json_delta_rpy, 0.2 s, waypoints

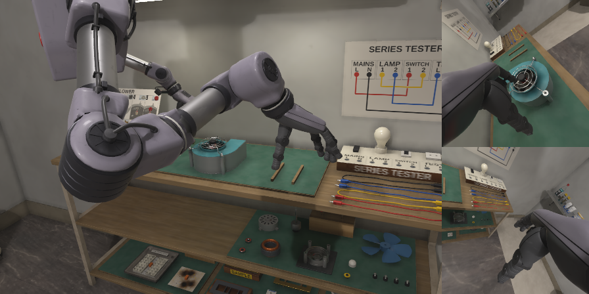R 380 -360 334, 0 0 -100, 100 0 0, 96, tips 15 -12 123, 26 105 124, 5 106 125, -16 106 122, -40 102 103. L 331 446 187, -1 1 -100, -78 62 2, 67, tips 15 11 123, 25 -99 126, 5 -43 74, -11 -40 66, -27 -37 60. Base. Camera 7 -973 667, 28 88 -38, 94 -33 -8

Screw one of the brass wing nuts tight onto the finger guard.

{"right": {"position": {"x": -0.2, "y": -0.2, "z": 0.1}, "thumb": {"thumb_x": 0.0, "thumb_y": 0.1, "thumb_z": 0.0}, "index": {"index_x": 0.0, "index_y": -0.1, "index_z": 0.0}, "middle": {"middle_x": 0.0, "middle_y": -0.1, "middle_z": 0.0}, "ring": {"ring_x": 0.0, "ring_y": -0.1, "ring_z": 0.0}, "little": {"little_x": 0.0, "little_y": -0.1, "little_z": 0.0}}, "left": {"position": {"x": 2.2, "y": 38.0, "z": -19.6}, "rotation": {"roll": 0.0, "pitch": -0.3, "yaw": 5.0}, "grip": 0.59, "thumb": {"thumb_x": 0.0, "thumb_y": -9.2, "thumb_z": 1.0}, "index": {"index_x": -1.0, "index_y": 6.5, "index_z": -0.5}, "middle": {"middle_x": 0.0, "middle_y": 0.0, "middle_z": -0.1}, "ring": {"ring_x": -0.1, "ring_y": 0.0, "ring_z": 0.1}, "little": {"little_x": 0.0, "little_y": 0.0, "little_z": 0.1}}, "base": {"forward": 0.1, "left": 0.0, "turn_left": 0.0}}
